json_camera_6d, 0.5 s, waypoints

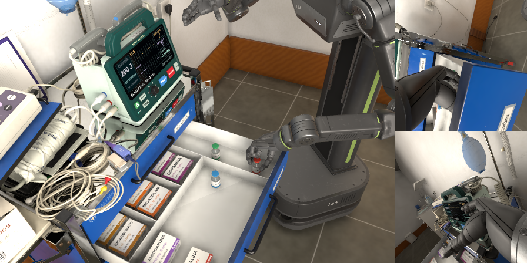R 13 -333 1002, -9 85 -52, -99 -5 9, 81, tips 13 -10 103, 18 89 104, 3 90 105, -11 90 102, -24 88 86. L 185 102 1075, -30 87 39, 66 49 -58, 29, tips 13 -17 105, 21 -59 106, 6 -58 106, -8 -35 50, -18 -34 45. Camera 866, -7 -72 -69
{"right": {"position": [0.013, -0.333, 1.002], "rotation": [-0.054, -0.521, -0.852, -0.995, -0.045, 0.091], "gripper": 0.081, "thumb": [0.013, -0.010, 0.103], "index": [0.018, 0.089, 0.104], "middle": [0.003, 0.090, 0.105], "ring": [-0.011, 0.090, 0.102], "little": [-0.024, 0.088, 0.086]}, "left": {"position": [0.185, 0.102, 1.075], "rotation": [0.689, -0.078, 0.721, 0.658, 0.486, -0.576], "gripper": 0.029, "thumb": [0.013, -0.017, 0.105], "index": [0.021, -0.059, 0.106], "middle": [0.006, -0.058, 0.106], "ring": [-0.008, -0.035, 0.050], "little": [-0.018, -0.034, 0.045]}}

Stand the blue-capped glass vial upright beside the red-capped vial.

{"right": {"position": [0.013, -0.333, 1.002], "rotation": [-0.054, -0.522, -0.851, -0.995, -0.046, 0.091], "gripper": 0.081, "thumb": [0.013, -0.010, 0.103], "index": [0.018, 0.089, 0.104], "middle": [0.003, 0.090, 0.105], "ring": [-0.011, 0.090, 0.102], "little": [-0.024, 0.088, 0.086]}, "left": {"position": [0.141, 0.065, 1.019], "rotation": [0.685, -0.082, 0.724, 0.663, 0.482, -0.573], "gripper": 0.046, "thumb": [0.013, -0.010, 0.105], "index": [0.020, -0.069, 0.106], "middle": [0.006, -0.068, 0.105], "ring": [-0.008, -0.035, 0.053], "little": [-0.018, -0.033, 0.049]}}
